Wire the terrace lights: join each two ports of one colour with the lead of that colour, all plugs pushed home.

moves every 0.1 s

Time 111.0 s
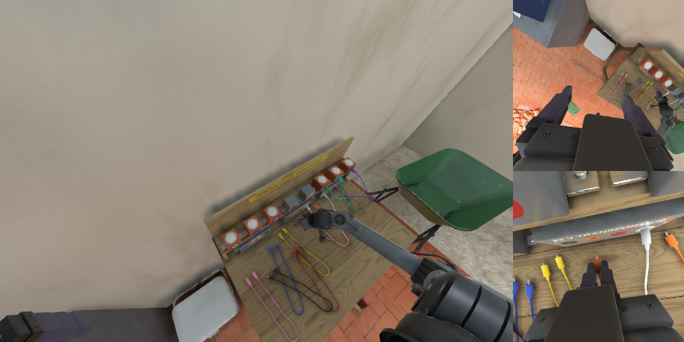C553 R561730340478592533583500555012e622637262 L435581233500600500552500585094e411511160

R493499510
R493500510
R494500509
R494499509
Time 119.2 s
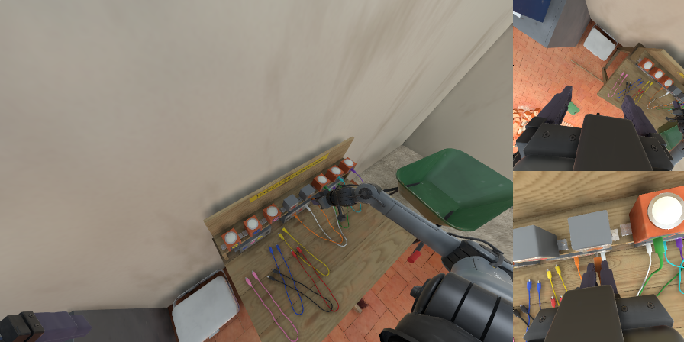C553 R575699354475589537583500555012e635620268 L435581233500600500552500585094e411511160

R495499509
R494498509
R493497512
R491496515
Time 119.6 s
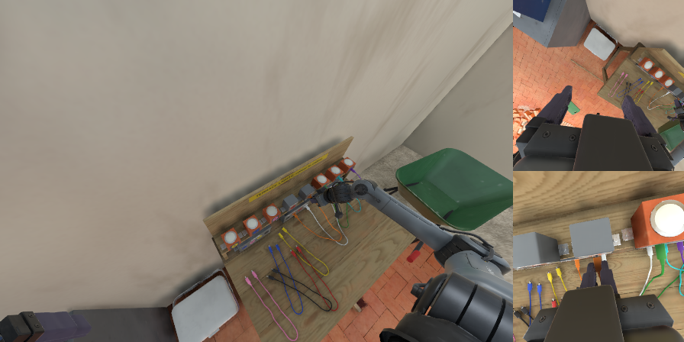C553 R573699356476590536583500555012e632620272 L435581233500600500552500585094e411511160

R490495517
R491495516
R491495517
R492495515
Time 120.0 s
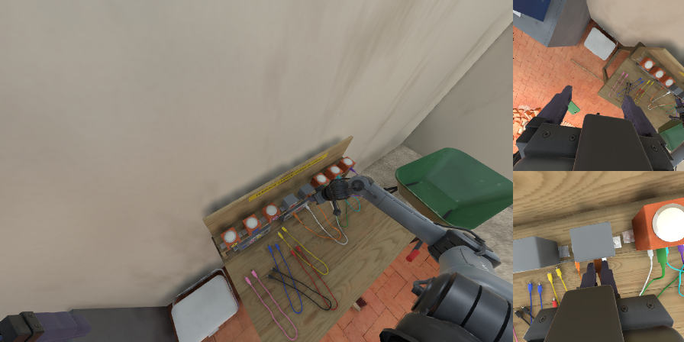C553 R572699358477591534583500555013e630621276 L435581233500600500552500585094e411511161

R495496510
R498498505
R500499501
R502499499
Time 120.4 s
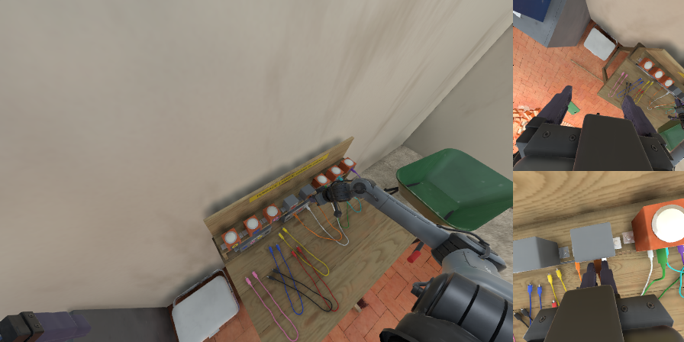C553 R573699358476590536583500555012e632621273 L435581233500600500552500585094e411511160

R502499499
hold
hold
R502499498500500500513
hold
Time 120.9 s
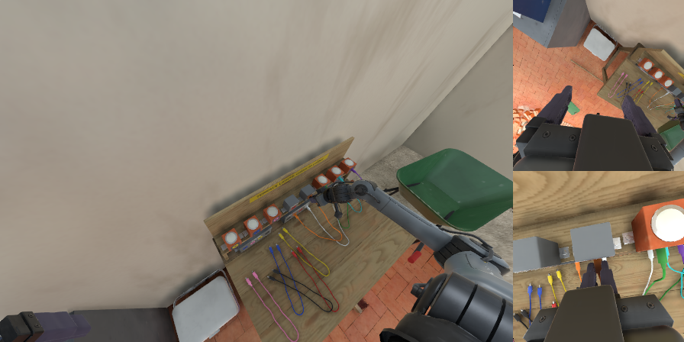C553 R573699358475589537583500555012e633621271 L435581233500600500552500585094e411511160

hold
hold
hold
hold
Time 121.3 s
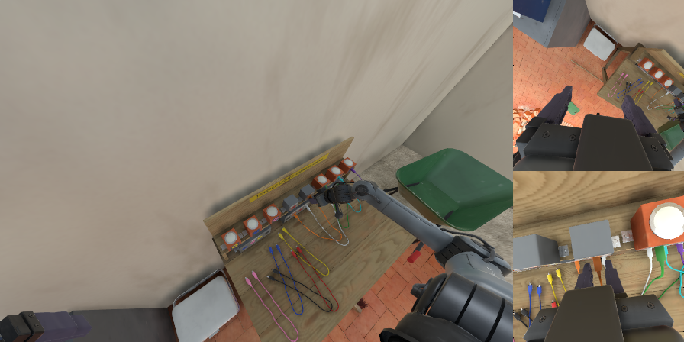C553 R573699357475589537583500555025e633621271 L435581233500600500552500585094e411511160

R501497499
R503490495
R506486485
R509486472499500499500
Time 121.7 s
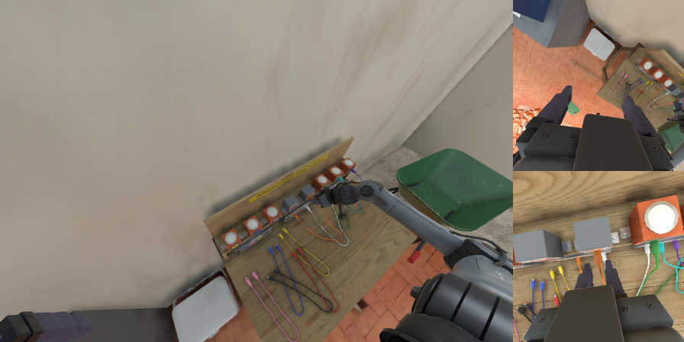C553 R575695354475589537583500555025e635619268 L435581233500600500552500585094e411511160

R508491460
R505499454499499500500e514494463
R499510453499499500500e509498464
R491519457499499499500
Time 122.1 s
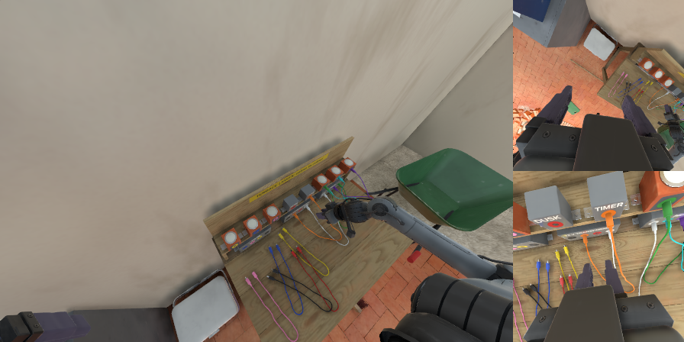C553 R576696333476590536583500556025e641616254 L435581233500600500552500585094e411511160

R482526461
R478530465499500500500
R477532467499500499500
R477532469499499499500
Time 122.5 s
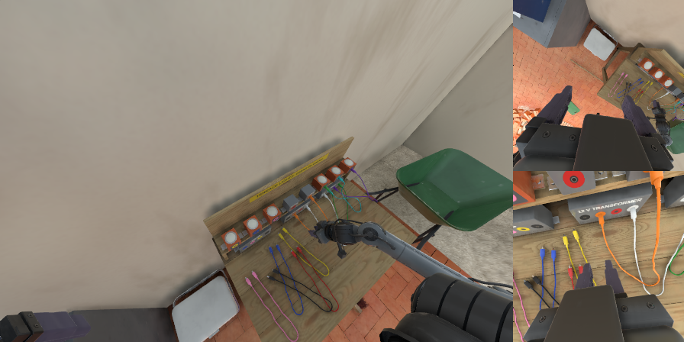C553 R567709317477591534583500556025e638623243 L435581233500600500552500585094e411511160

R478531470
R479529471499499500500
R483524476
R488516484
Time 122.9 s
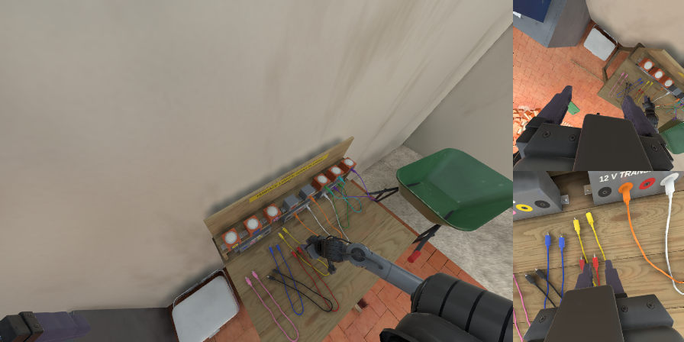C553 R558721306477592533582500557025e632629237 L435581233500600500552500585094e411511160

R494508491
R498503496
hold
hold
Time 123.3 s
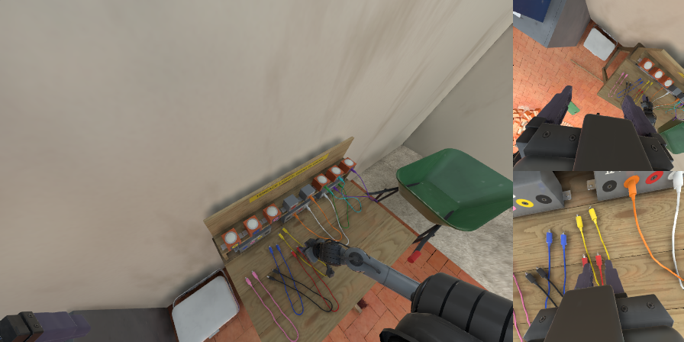C553 R557722305477592533582500557025e631630235 L435581233500600500552500585094e411511160

R500507501499500500495
R500514501
R498521501500500500500
R498527501
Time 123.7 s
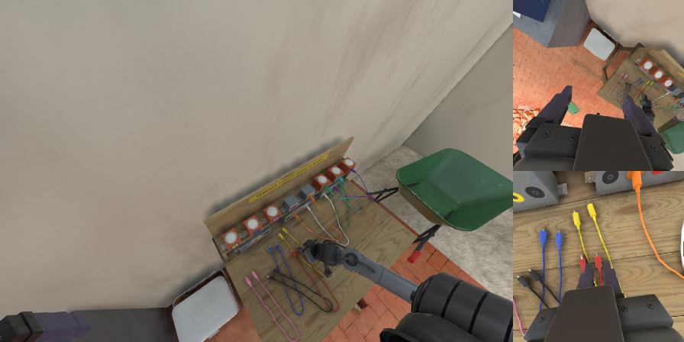C553 R557729305477592532582500557020e629633236 L435581233500600500552500585094e411511160

R499527501
R500522501
R501516500
R500512499
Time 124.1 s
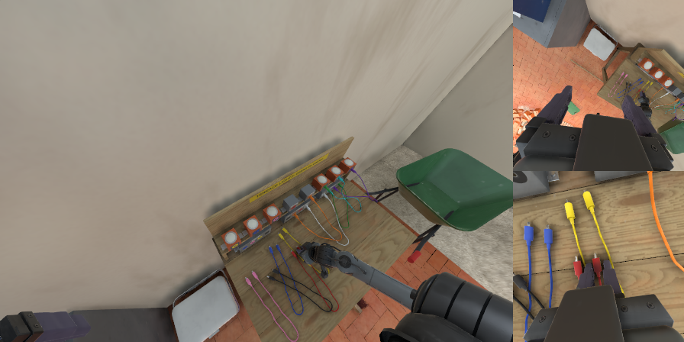C553 R557739305477592532582500557020e625637237 L435581233500600500552500585094e411511160

R500506500
hold
R500501500500500500480
hold
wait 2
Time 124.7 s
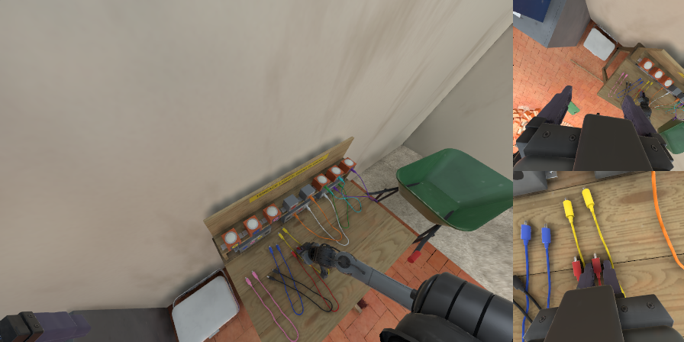C553 R557739305477592533582500557020e624637237 L435581233500600500552500585094e411511160

hold
hold
hold
hold
R500492500
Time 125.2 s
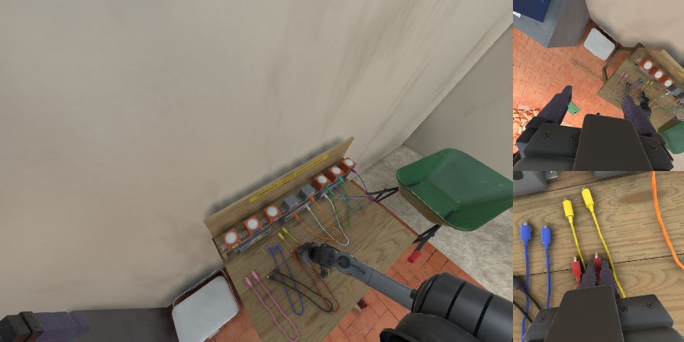C553 R557739305477592533582500557012e624637237 L435581233500600500552500585094e411511160

R500481501
R503467506501500499500e514487503
R505458512501500498500
R509458524502501496500
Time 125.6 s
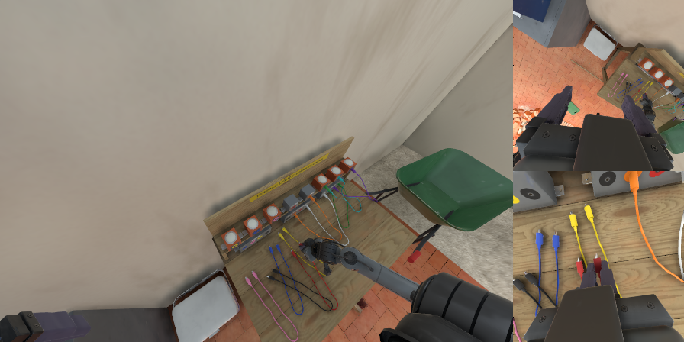C553 R558726308478592533582499557012e629632238 L435581233500600500552500585094e411511160

R513465535503501495500
R516479543503501495500
R519492549503501496500
R520503550504501495500
